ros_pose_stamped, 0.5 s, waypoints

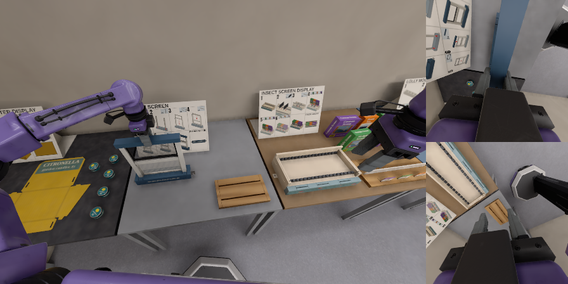R 400 -387 417, 1 9 -100, -98 21 1, 46. L 535 288 298, 0 1 -100, -98 -20 0, 30. Base. Camera 129 5 768, 66 4 -75, 6 -100 0
right_pose: {position: {x: 0.4005, y: -0.3868, z: 0.4168}, orientation: {x: -0.627, y: 0.778, z: 0.030, w: 0.033}}
right_gripper: {position: 0.0459}
left_pose: {position: {x: 0.5349, y: 0.2879, z: 0.2983}, orientation: {x: -0.775, y: 0.632, z: 0.002, w: 0.005}}
left_gripper: {position: 0.0304}
base: {forward: 0.0000, left: 0.0000, turn_left: 0.000}

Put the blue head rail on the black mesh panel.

right_pose: {position: {x: 0.4003, y: -0.3871, z: 0.4168}, orientation: {x: -0.627, y: 0.778, z: 0.030, w: 0.033}}
left_pose: {position: {x: 0.5349, y: 0.2875, z: 0.2967}, orientation: {x: -0.775, y: 0.632, z: 0.002, w: 0.005}}
left_gripper: {position: 0.0004}
base: {forward: -0.0002, left: 0.0000, turn_left: 0.000}
